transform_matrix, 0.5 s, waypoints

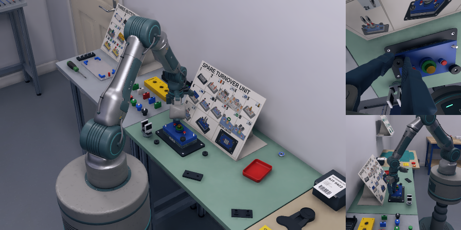R 543 118 930, -1 0 -100, -69 -72 0, 23. Base. Camera -745 -1081 2218, 59 56 -58, 68 -74 -2
matrix: 0.719 -0.695 -0.007 0.543 -0.695 -0.719 0.003 0.118 -0.007 0.003 -1.000 0.930; gripper: 0.023
base: 0.000 0.000 0.000

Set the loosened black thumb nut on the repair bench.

matrix: 0.935 -0.355 -0.003 0.545 -0.355 -0.935 -0.006 0.116 -0.001 0.007 -1.000 0.932; gripper: 0.000
